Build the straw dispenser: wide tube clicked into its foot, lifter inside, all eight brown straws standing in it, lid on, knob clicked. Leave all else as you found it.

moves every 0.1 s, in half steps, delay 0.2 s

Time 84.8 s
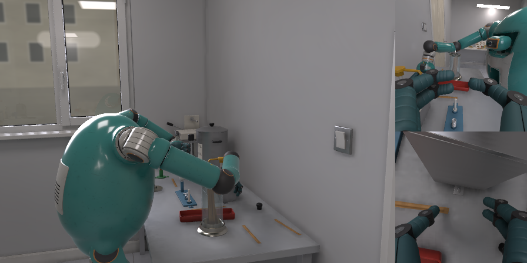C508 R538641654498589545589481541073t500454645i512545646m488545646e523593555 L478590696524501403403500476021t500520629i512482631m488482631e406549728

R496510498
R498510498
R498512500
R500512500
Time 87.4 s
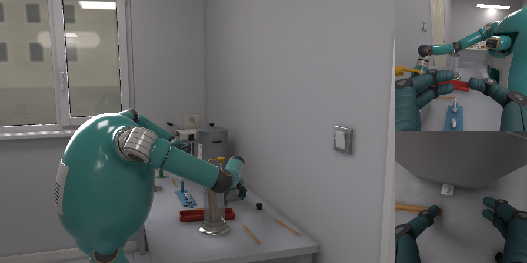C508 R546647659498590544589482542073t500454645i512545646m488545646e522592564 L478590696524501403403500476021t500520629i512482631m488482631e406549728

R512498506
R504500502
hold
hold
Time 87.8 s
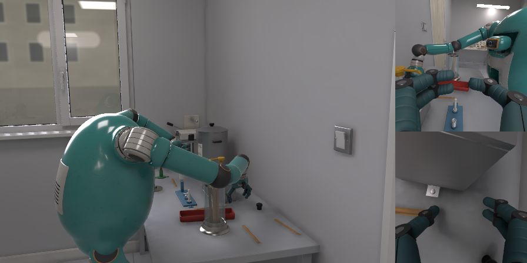C508 R550646661498590544589481542073t500454645i512545646m488545646e522591567 L478590696524501403403500476021t500520629i512482631m488482631e406549728

R500494498
R498482498
R494462500498500500500
R488444504496500502500
R476426505492502504500
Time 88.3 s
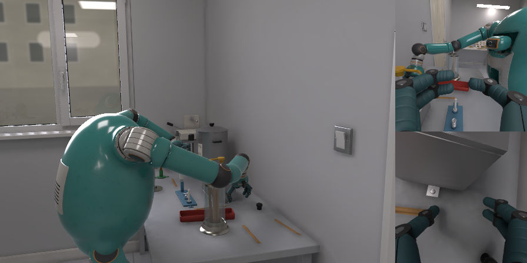C508 R550644661498590544589481542073t500454645i512545646m488545646e523589566 L478590696524501403403500476021t500520629i512482631m488482631e406549728

R464414503488504504500
R454408503486504504500
R446408502482506505500
R436418500478508503500e505444534
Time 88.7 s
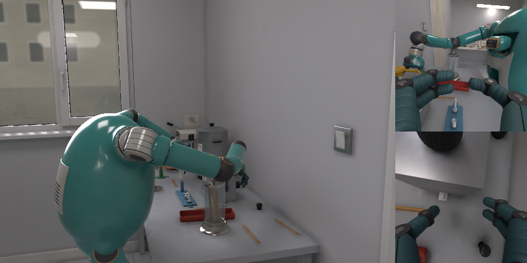C508 R544627661497592538590486541073t500454645i512545646m488545646e525581569 L478590696524501403403500476021t500520629i512482631m488482631e406549728

R428428496474510501500
R428448488470512499500
R431470482470514495500
R435500476470516491500e489480532
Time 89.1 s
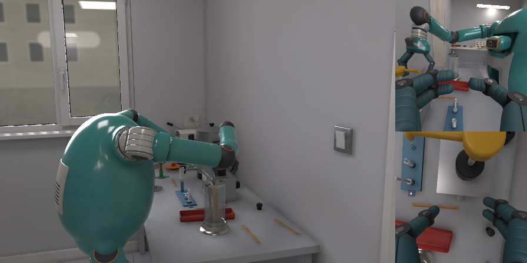C508 R530610661498597522593493536073t500454645i512545646m488545646e525570577 L478590696524501403403500476021t500520629i512482631m488482631e406549728

R441526472470516487500e491476526
R451552470472516485500e493476520
R459572469477516483500e493484518
R469590469480516483500e490504516
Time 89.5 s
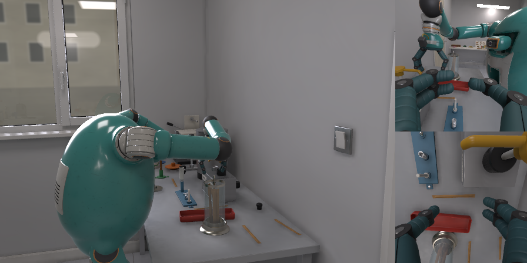C508 R517611655508600500596492526073t500454645i512545646m488545646e523565582 L478590696524501403403500476021t500520629i512482631m488482631e406549728

R477596473484512484500e486526516
R485588480488510486500
R488576486492506490500
R494550492496504494500
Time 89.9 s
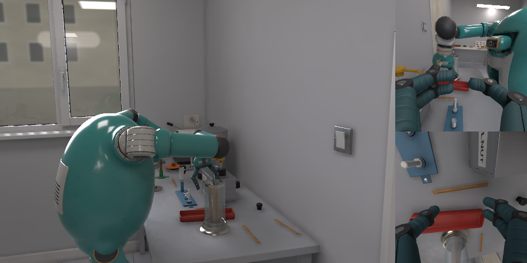C508 R510631648520597485597483518073t500454645i512545646m488545646e520569586 L478590696524501403403500476021t500520629i512482631m488482631e407549728

R496530496
R500514498
hold
R500500500
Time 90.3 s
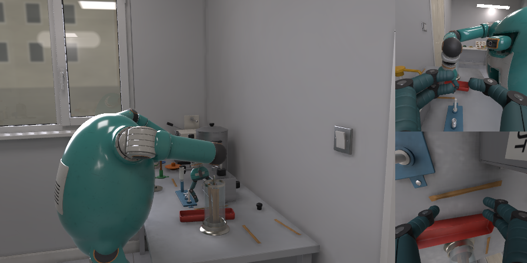C508 R509640646523596482597479516073t500454645i512545646m488545646e519573587 L478590696524501403403500476021t500520629i512482631m488482631e406549728

hold
R500500500
R502504502
R506506504
R508508504
R506508504
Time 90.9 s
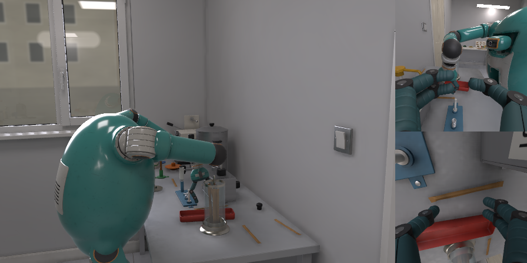C508 R510641646523596482597480516073t500454645i512545646m488545646e519574587 L478590696524501403403500476021t500520629i512482631m488482631e406549728

R506508504
R506508504
R506508502
R504508502
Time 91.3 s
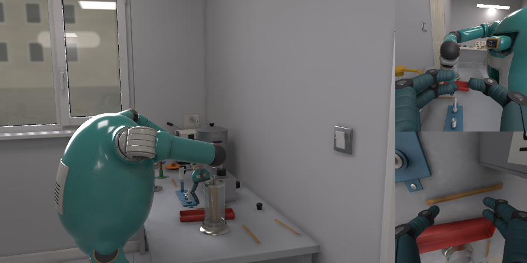C508 R511642647523596482597480516073t500454645i512545646m488545646e518575587 L478590696524501403403500476021t500520629i512482631m488482631e406549728

R502510500
R500512500
R500512500
R500510500
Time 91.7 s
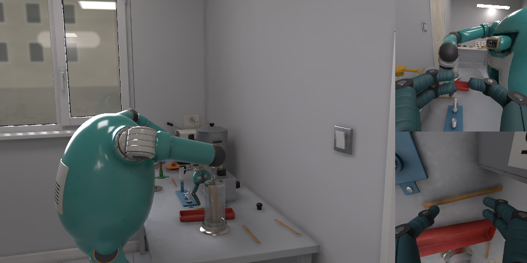C508 R512644648523596482597480516073t500454645i512545646m488545646e518575587 L478590696524501403403500476021t500520629i512482631m488482631e406549728

R500510500
R500510500
R500512500
R500500500
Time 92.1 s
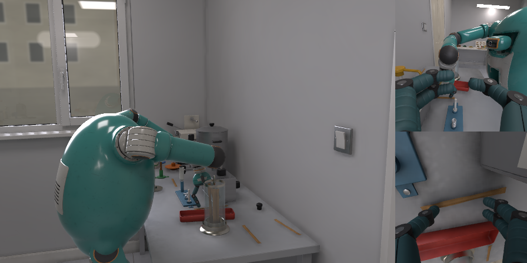C508 R512647648523596482597480516073t500454645i512545646m488545646e517577587 L478590696524501403403500476021t500520629i512482631m488482631e406549728

hold
hold
hold
hold
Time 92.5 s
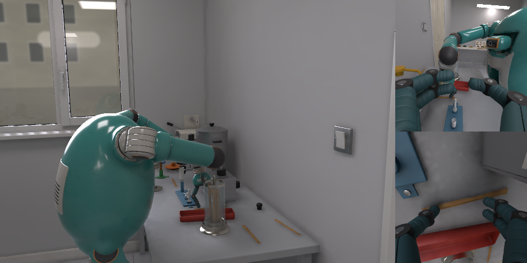C508 R512647648523596482597480516073t500455645i512545646m488545646e517577587 L478590696524501403403500476021t500520629i512482631m488482631e406549728

hold
R498500500
R490502498
R480504497
R468504495
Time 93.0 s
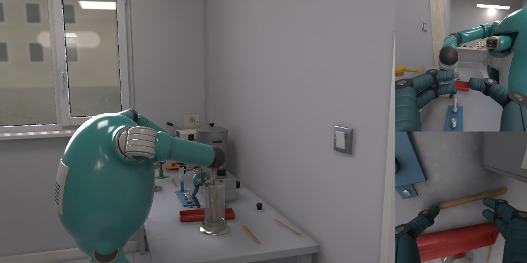C508 R511647647523596482597480516073t500455645i512545646m488545646e517577587 L478590696524501403403500476021t500520629i512482631m488482631e406549728

R458506493
R452506493
R454504495
R466504495
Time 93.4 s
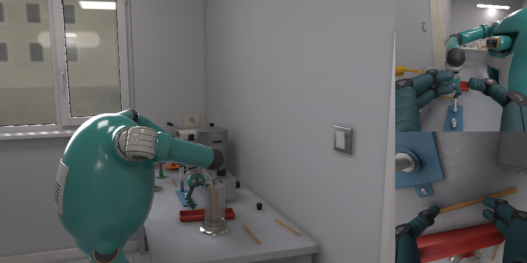C508 R503648646523596482597480516073t500455645i512545646m488545646e516579588 L478590696524501403403500476021t500520629i512482631m488482631e406549728

R476504495
R488504498
Rt500498501
Rt500497501
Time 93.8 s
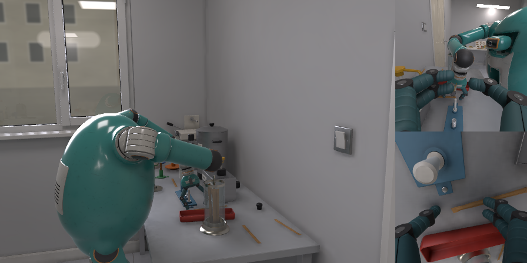C508 R497648645523596482597480516071t500457645i512545646m488545646e515581589 L478590696524501403403500476021t500520629i512482631m488482631e407549728

Rt500496501
R500502500
R500496500t500495500
R500484500t500495500
R502464500t500498500
R500448500t500501500e510466502
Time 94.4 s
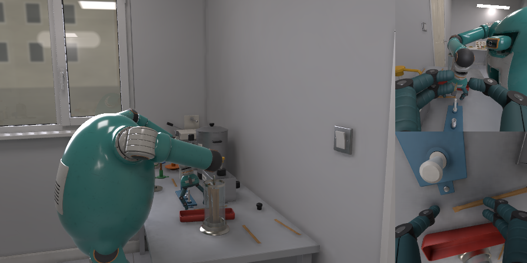C508 R497648645523596482597480516074t500454646i512545646m488545646e515581589 L478590696524501403403499476021t500520629i512482631m488482631e407549728

R500438500e514444506
R504432500t500502500e518424509
R514436502500494500500e518426503
R530440505502488498500e516442492
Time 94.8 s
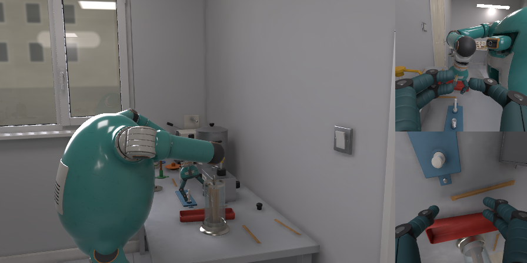C508 R497636645523596482597479516074t500454646i512545646m488545646e517573590 L478590696524501403403500476021t500520629i512482631m488482631e406549728

R552450506502480498500e521456479
R574458508504472498500
R588464511504466496500
R596464511506464494500
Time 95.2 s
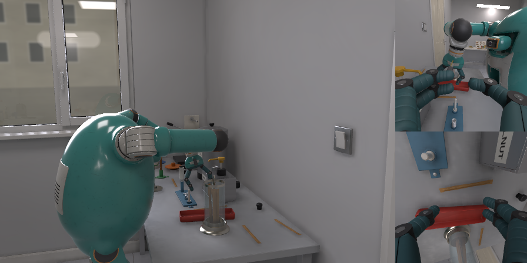C508 R508623647527596488593478529073t500454646i512545646m488545646e522558586 L478590696524500403403500476021t500520629i512482631m488482631e406549728

R596468511506462494500
R596468511504462492500
R598468511504462490500
R596468509504464490500
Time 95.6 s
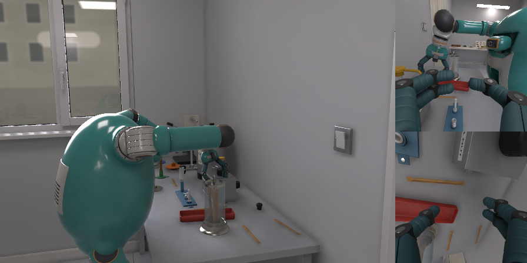C508 R526617649531595498582474550073t500454646i512545646m488545646e526554579 L478590696524501403403500476021t500520629i512482631m488482631e406549728

R594474499502464490500
R588478487502464488500
R583486467502464488500
R582492448502464486500
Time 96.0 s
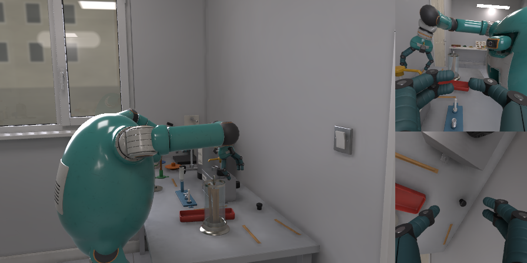C508 R549610650538592511561466571073t500454646i512545646m488545646e530550569 L478590696524501403403500476021t500520629i512482631m488482631e406549728

R578498436502464486500
R576500432500464484500
R574500430500466484500e505494410
R574500430501466482500
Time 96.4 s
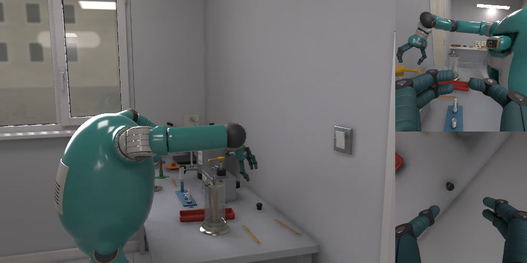C508 R567609637542588523536460584073t500454646i512545646m488545646e534550550 L478590696524501403403500476021t500520629i512482631m488482631e406549728

R574500430501468482500
R570506432498468484500
R558506446498474486500
R545508459500480488500
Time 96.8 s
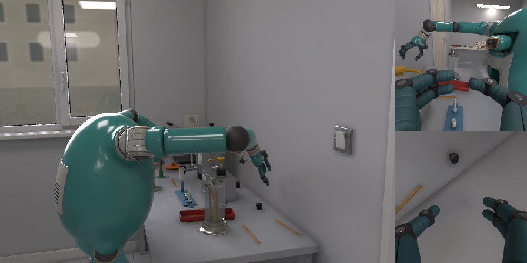C508 R581609624546583533513458590073t500454646i512545646m488545646e534550536 L478590696524501403403500476021t500520629i512482631m488482631e407549728

R529510475500488492500
R512510488
R504506498500498498500
hold
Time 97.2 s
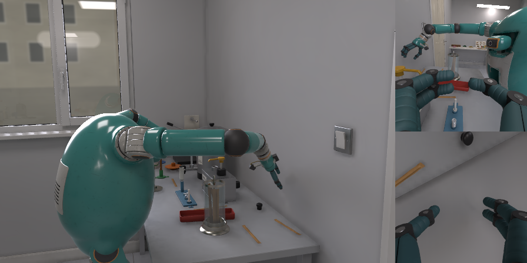C508 R589611616547579539498458590073t500454646i512545646m488545646e532551526 L478590696524501403403500476021t500520629i512482631m488482631e407549728

hold
R498502498
R496508498
R494518498
R494538498e502510500
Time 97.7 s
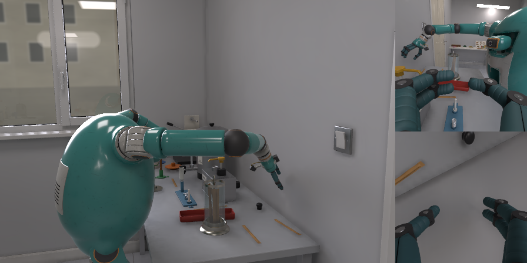C508 R589611616547579539497457590073t500454646i512545646m488545646e532552526 L478590696524501403403500476021t500520629i512482631m488482631e407549728

R494558496
R496576498
R498586500
R500584498
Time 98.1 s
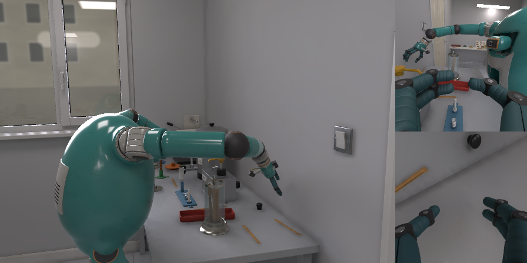C508 R588621615547579539497458590073t500454646i512545646m488545646e533557526 L478590696524501403403499476021t500520629i512482631m488482631e406549728

R500570498
R500546500
R500528500
R500512500
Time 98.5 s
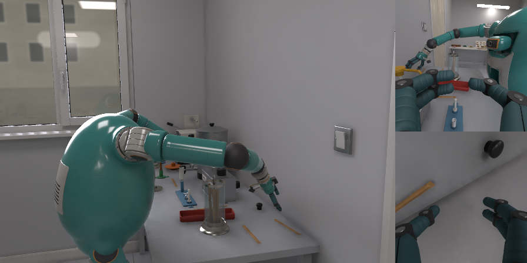C508 R587637615547579539497458591073t500454646i512545646m488545646e532565529 L478590696524501403403500476021t500520629i512482631m488482631e406549728

hold
hold
hold
R500502500
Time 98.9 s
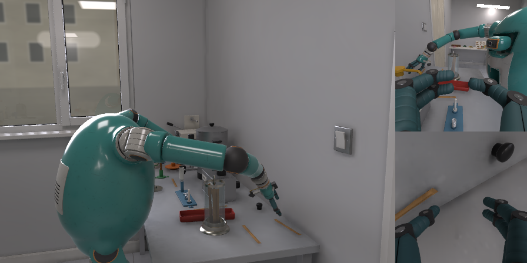C508 R587640615547579539497457590073t500454646i512545646m488545646e532566529 L478590696524501403403500476021t500520629i512482631m488482631e406549728

R500506498
R500510496
R500510496
R498510498
R498510498
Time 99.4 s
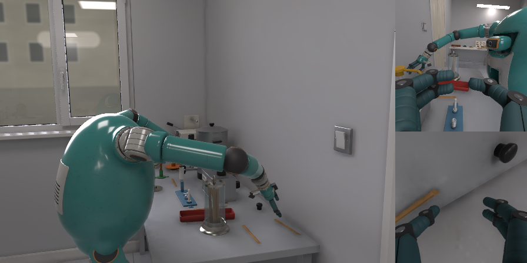C508 R587642615547579539497458590073t500454646i512545646m488545646e532567529 L478590696524501403403500476021t500520629i512482631m488482631e406549728

R500510498
R500512498
R500512500
R500512500
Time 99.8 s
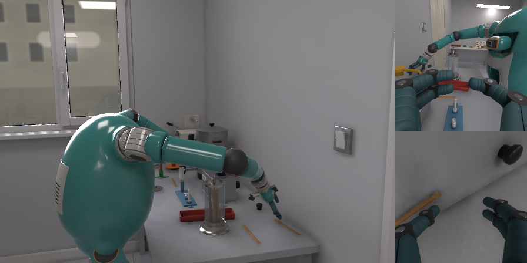C508 R587644614547579539497457590073t500454646i512545646m488545646e532569529 L478590696524501403403500476021t500520629i512482631m488482631e406549728

R500510500
R500510500
R500510500
R500500500
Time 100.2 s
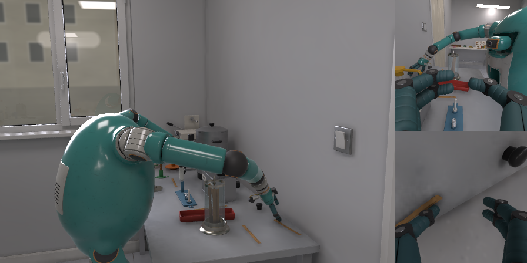C508 R587646614547579539497458590073t500455646i512545646m488545646e532570529 L478590696524501403403500476021t500520629i512482631m488482631e406549728

Rt500499500
hold
hold
Rt500499500
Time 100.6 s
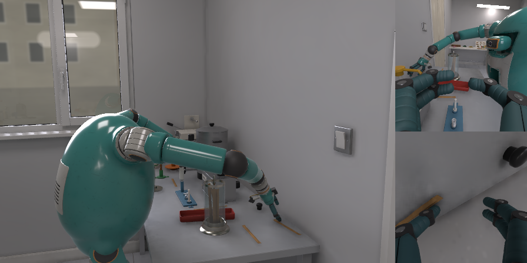C508 R587646614547579539497458591072t500455646i512545646m488545646e532570529 L478590696524501403403500476021t500520629i512482631m488482631e406549728

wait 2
R500498500t500499500
R498496500
R492496498
R486500494
R480502491
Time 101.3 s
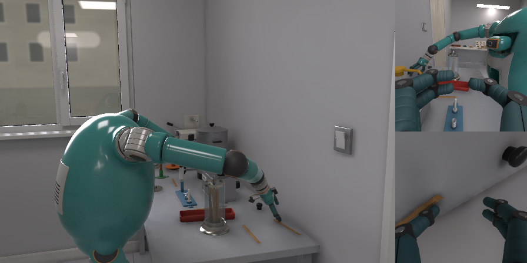C508 R587645614547579539497457590073t500454646i512545646m488545646e532570528 L478590696524501403403500476021t500520629i512482631m488482631e406549728

R478500491
R476500491
R478500491
R482500491
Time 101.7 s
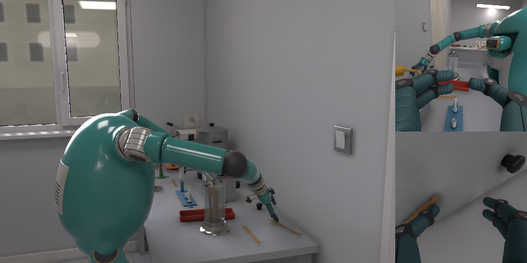C508 R583645613547579539497457590073t500454646i512545646m488545646e531570526 L478590696524501403403500476021t500520629i512482631m488482631e406549728

R488496494
R494484498
R500470500
R500458502
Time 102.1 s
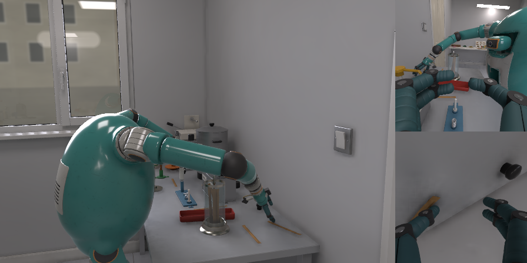C508 R579645611547579539497457590073t500454646i512545646m488545646e530570523 L478590696524501403403500476021t500520629i512482631m488482631e406549728

R500460500
R500478500
hold
hold
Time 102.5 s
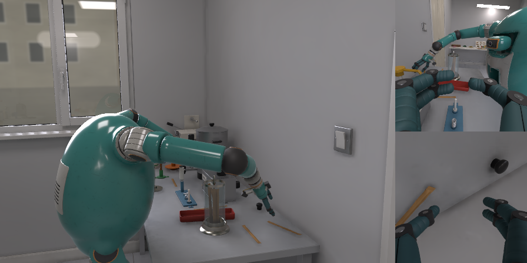C508 R579637611547579539497457590073t500454646i512545646m488545646e531565521 L478590696524501403403500476021t500520629i512482631m488482631e406549728

hold
R500500500498504504500t500505494i500493491m500492491
R500502498498508506500t500510489i500487484m500487484
R500504494498514510500t500512484i500488485m500488485
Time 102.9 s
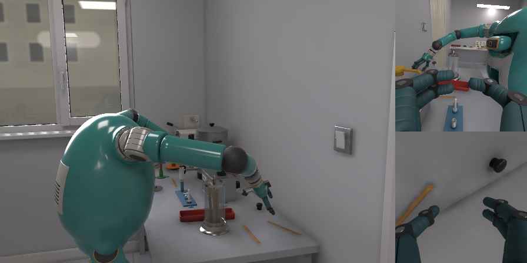C508 R579637611547580538498458591070t500455645i512543645m488543645e531565522 L478590696524501403403500476021t500520629i512482631m488482631e406549728

R498506490496520516500t500511488i500490491m500490491
R498506490495524522500t500507493i500490497m500490497
R500510490493528524500t500504498i500488499m500488499
R500510488493530524500t500503500i500495500m500495500
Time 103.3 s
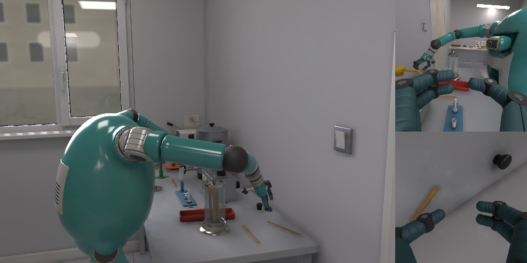C508 R579638609542586529515461591041t500469630i512528631m488528631e532564525 L478590696524501403403500476021t500520629i512482631m488482631e406549728

R500510488493530524500t500505501i500495500m500495500e505494526
R500510486493528524500t500508500i500497500m500497500
R500510486493528524500t500505500
R500510486493530524500t500504500
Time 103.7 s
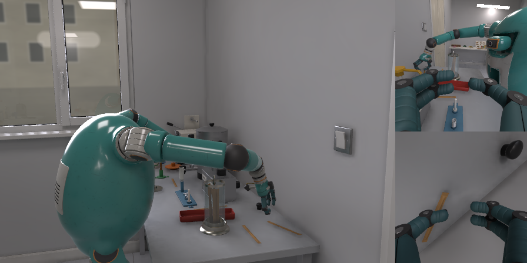C508 R579640606531594517541471586029t500475630i512520631m488520631e533564530 L478590696524501403403500476021t500520629i512482631m488482631e406549728

R500510488493530522500t500503500
R500510488493528522500t500500499i500499500m500499500
R500512486493528524500t500502500m500500501
R500514486493528524500t500501500i500499500m500499500
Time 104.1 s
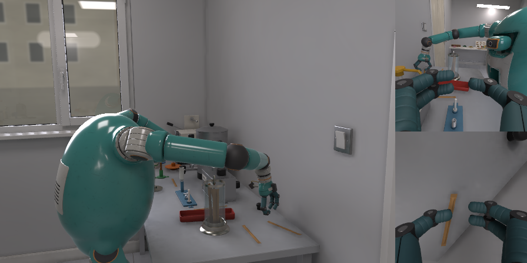C508 R579643603517598507563484576023t500479629i512519630m488518630e533566536 L478590696524501403403500476021t500520629i512482631m488482631e406549728

R500516488495524520500t500502500i500500501m500501500
R500520492496520516500t500501500
R500524492496514512500i500501500
R500524496498508506500
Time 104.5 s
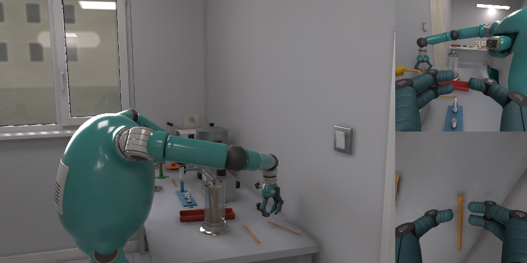C508 R578646600502600501578498563021t500480629i512518631m488519631e533568542 L478590696524501403403500476021t500520629i512482631m488482631e406549728

R500518498
R500510500m500499500
hold
hold
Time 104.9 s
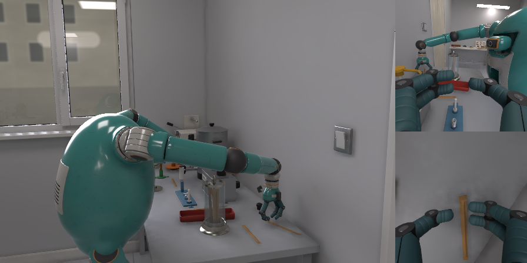C508 R578650599500600500580500560022t500480629i512519631m488519631e533571544 L478590696524501403403500476021t500520629i512482631m488482631e406549728

hold
R500502500
R502506500
R502508502
R502508504
R502508504
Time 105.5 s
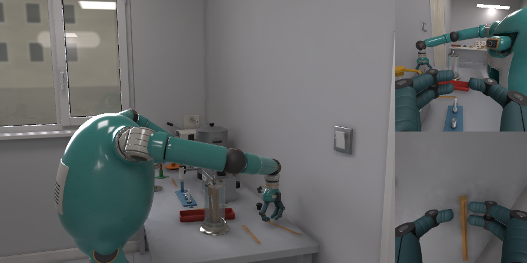C508 R579651599500600500580500560021t500480629i512519631m488518630e532571545 L478590696524501403403500476021t500520629i512482631m488482631e406549728

R500510502
R500510500
R500510500
R500510500
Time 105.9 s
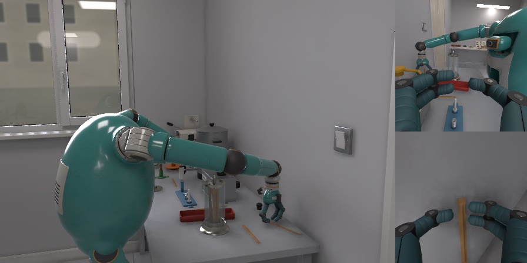C508 R579653600500600500580500560021t500480629i512519631m488518630e532573546 L478590696524501403403500476021t500520629i512482631m488482631e406549728

R500510500
R500510500
R500510500
R500500500t500505500i500495500m500495500
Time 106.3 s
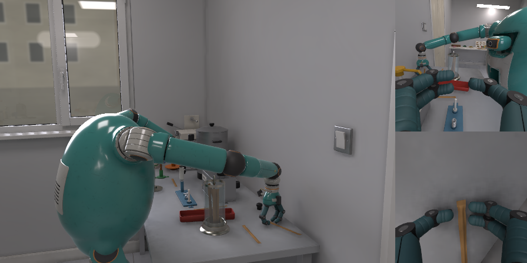C508 R579655600500600500580500560021t500480629i512519631m488518630e532574547 L478590696524501403403500476021t500520629i512482631m488482631e406549728

hold
hold
Rt500503500i500495500m500495500
Rt500503500i500495500m500495500
